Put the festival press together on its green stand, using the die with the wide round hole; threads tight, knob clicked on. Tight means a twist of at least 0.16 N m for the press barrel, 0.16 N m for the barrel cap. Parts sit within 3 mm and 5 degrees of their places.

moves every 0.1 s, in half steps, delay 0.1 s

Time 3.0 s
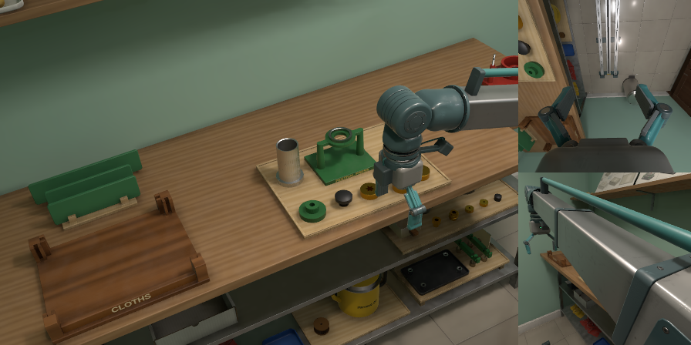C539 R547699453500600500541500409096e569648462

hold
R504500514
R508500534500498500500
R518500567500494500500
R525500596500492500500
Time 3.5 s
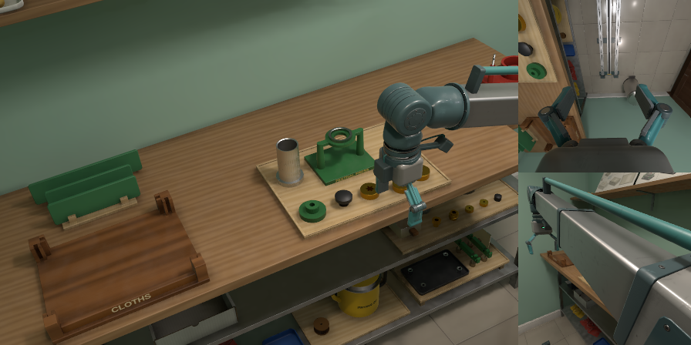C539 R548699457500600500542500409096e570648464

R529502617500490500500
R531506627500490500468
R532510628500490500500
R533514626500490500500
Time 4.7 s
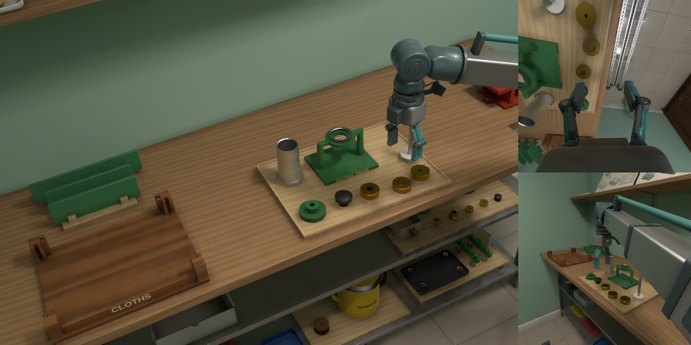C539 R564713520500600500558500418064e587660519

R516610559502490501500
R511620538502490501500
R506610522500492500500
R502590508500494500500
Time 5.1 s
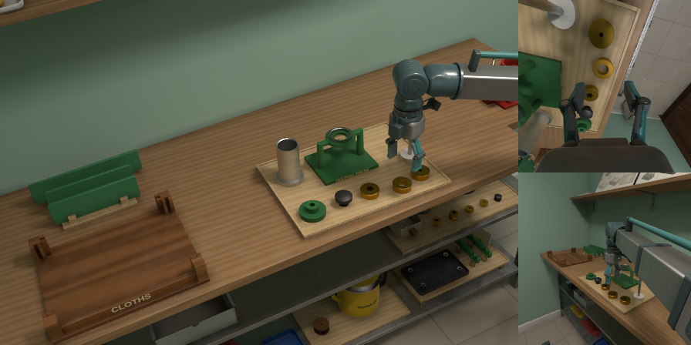C539 R566733530500600500563500422064e591677530

R499558502500496500500
R500528500
hold
hold
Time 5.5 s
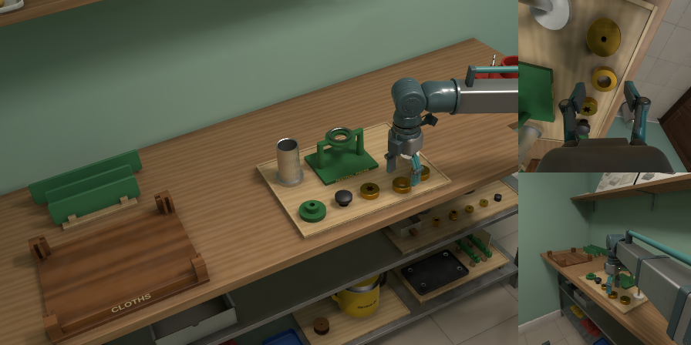C539 R566743531500600500565500424064e591688531

R500502500
R500512500
R499526502
R499528502
R500524500
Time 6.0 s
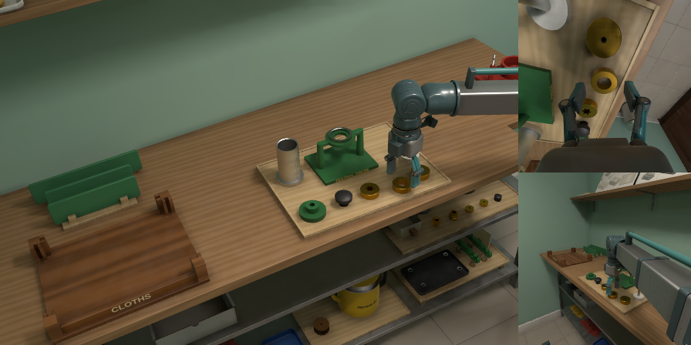C539 R567745531500600500565500424064e591690531

R500516500
R500512500
hold
hold
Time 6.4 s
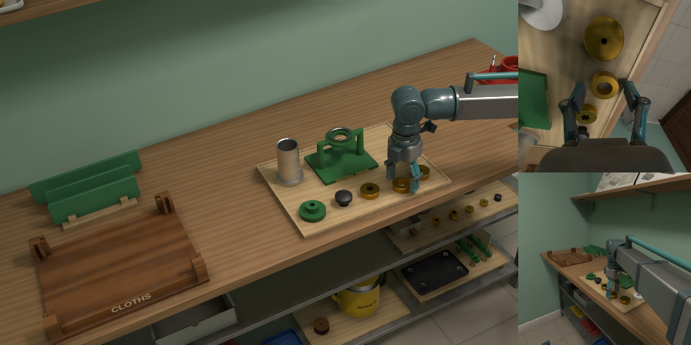C539 R566748531500600500565500424064e591693531

R500500500500500500471
hold
hold
hold
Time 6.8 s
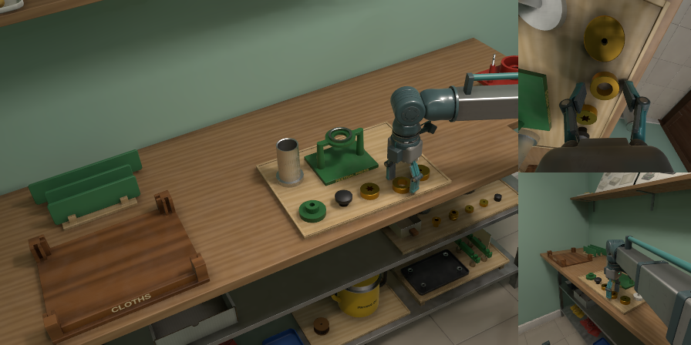C539 R566749531500600500565500424059e591693531

hold
hold
hold
hold
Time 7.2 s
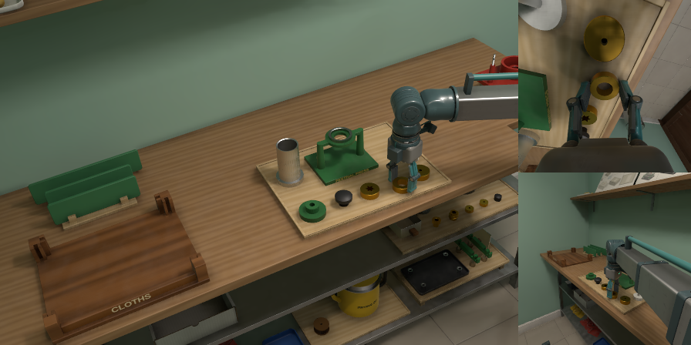C539 R566749531500600500565500424048e591693531

R500480500500492500500
R496456503500484500500
R488422509500472500500
R479400518500464500500
R463392530500458500500
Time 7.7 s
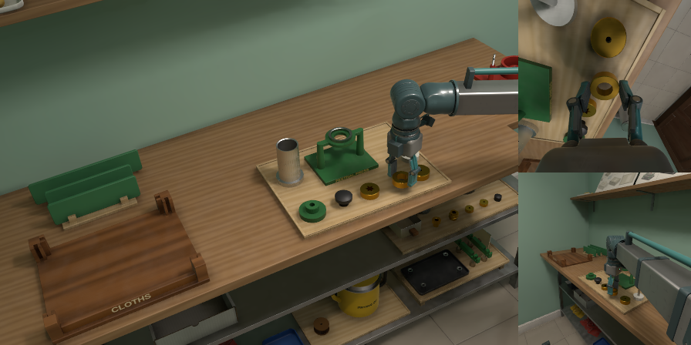C539 R566742531500600500571500429048e591687531

R449398543500456500500
R432414556500456500500
R420432566500456500500
R412450573500456500500
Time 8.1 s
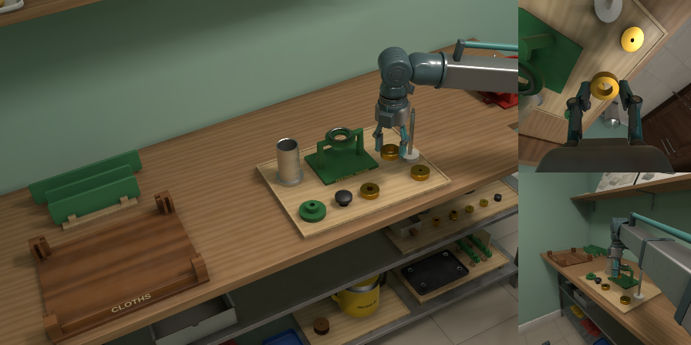C539 R557724538500600500587500451048e582671537

R408466575500456500500
R405480578502456501500
R407490577502458501500
R427506562502464501500
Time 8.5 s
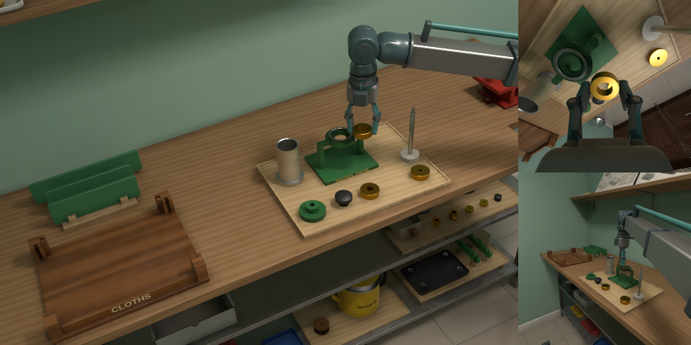C539 R541717551501600500597499476048e565665549

R450518541500474500500
R476518519499484502500
hold
R499500502
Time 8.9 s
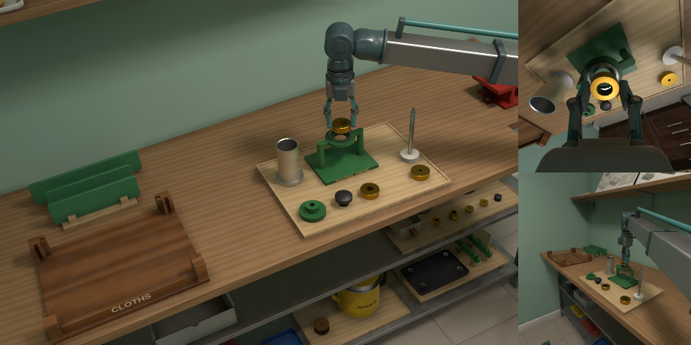C539 R531719560500600500600500494048e555666557

hold
hold
R500508500
R499518502
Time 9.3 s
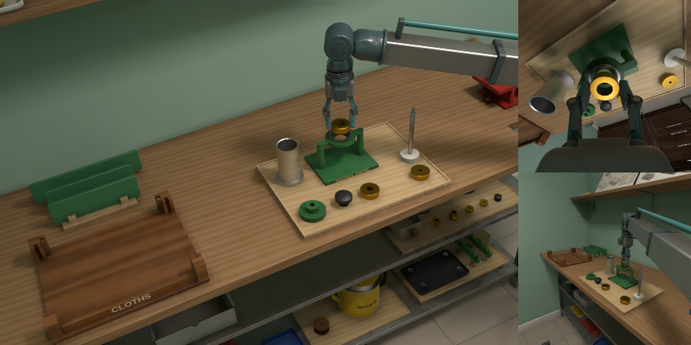C539 R530719560500600500600500495048e555667557

R499526502
R499524502
R500520500
R501514498
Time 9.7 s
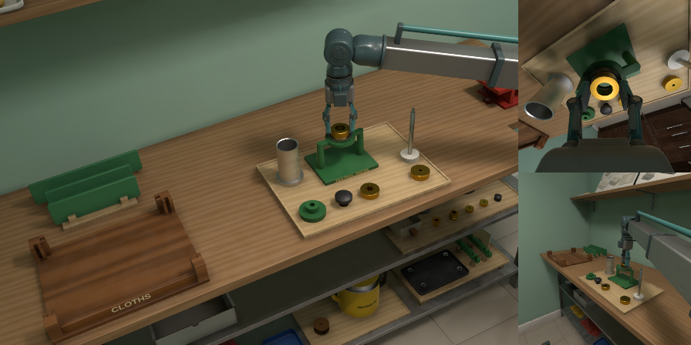C539 R530724560500600500600500495048e555670557

R501510498
R500506500
hold
hold
R500502500500500500520
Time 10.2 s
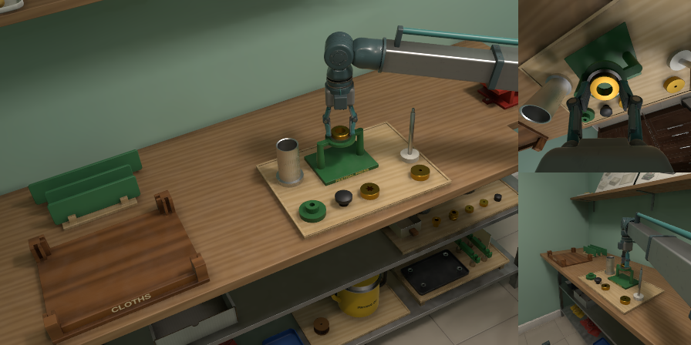C539 R530725560500600500600500495048e555672557

hold
hold
R500502500
hold
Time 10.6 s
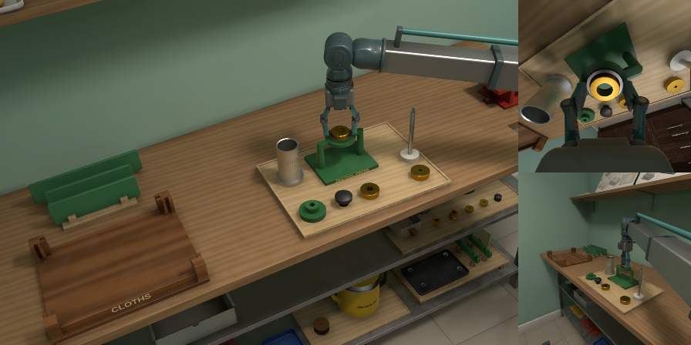C539 R530726560500600500600500495066e555672557

hold
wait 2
R494482499500492500508
R482466495500484500500
R452454483500470500500
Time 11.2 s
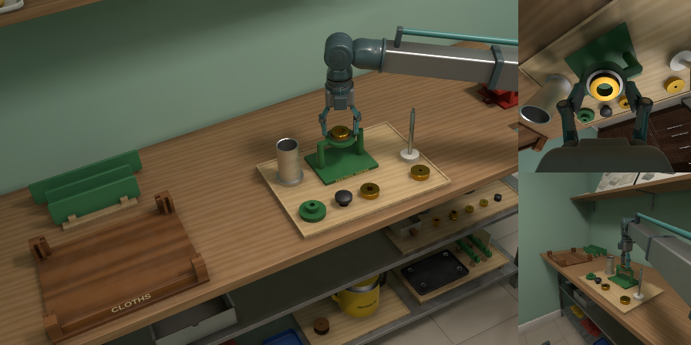C539 R530725560500600500600500496068e555672557

R423456474500458500500
R398466466500452500500
R388478463500450500500
R385490460500450500500
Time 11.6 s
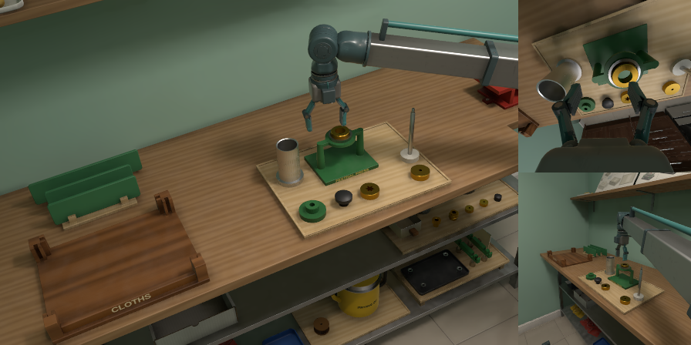C539 R519718556500600500598500518076e543665554

R391502462500452500500
R412512470502460501500
R438520480502470501500
R469516490500482500500
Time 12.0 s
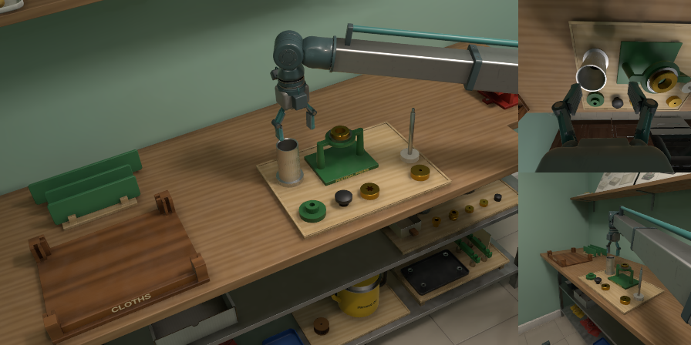C539 R499717550501600500589500546076e524664548

hold
R498502499499498502500
hold
R500500500
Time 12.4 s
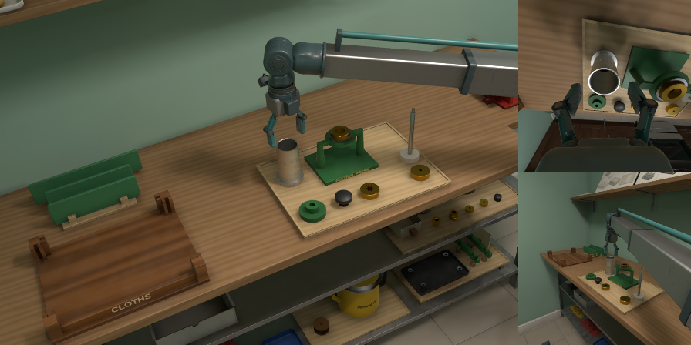C539 R495719549500600500585500553076e520666547

R500504500
R500522500
R500542500
R500552500
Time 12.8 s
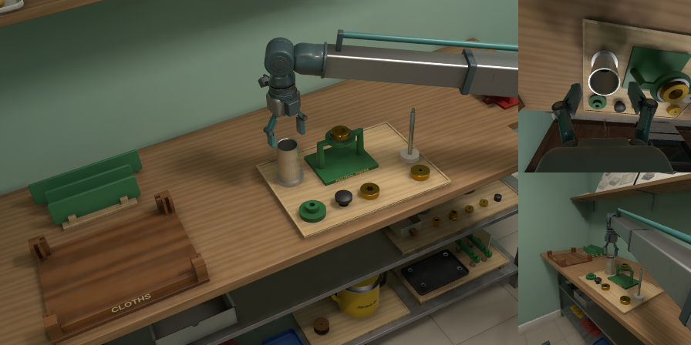C539 R495720548500600500585500553076e520667547

R499550502
R500540500
R500530500
R500520500
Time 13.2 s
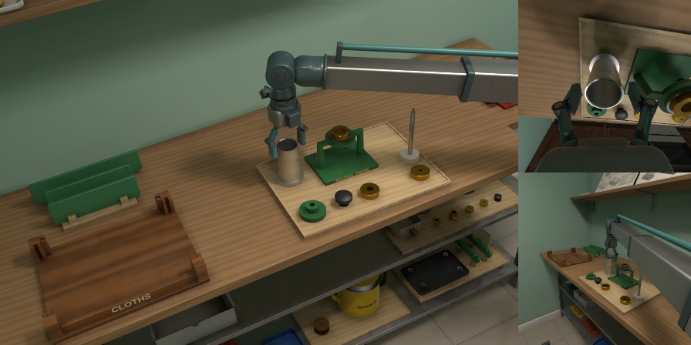C539 R495729549500600500585500553076e520675547

R500512500
hold
hold
R500502500500500500468
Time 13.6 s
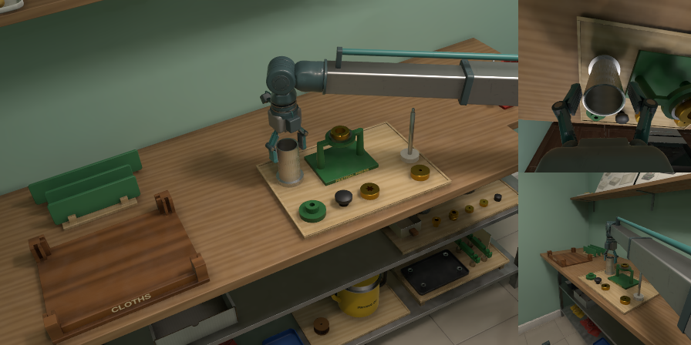C539 R495732549500600500585500553076e520677547

hold
hold
hold
hold
